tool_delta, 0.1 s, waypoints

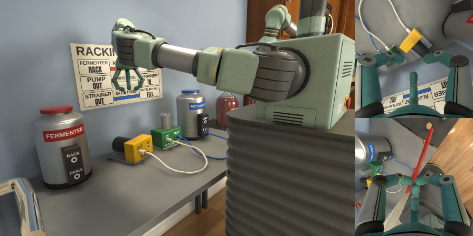R 415 10 1029, -18 97 18, 68 26 -69, 6, tips 0 -12 133, 10 5 132, -5 7 131. L -208 79 853, 0 100 0, -71 0 -70, 44, tips 0 30 133, 26 -15 133, -26 -15 133. Base. Camera 410, -1 24 97, 100 4 0

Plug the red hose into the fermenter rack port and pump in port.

R501501500499500500494t500513490i483491485m513488487 L500500500500500500501t500500499i501500500m500500500 B499500500
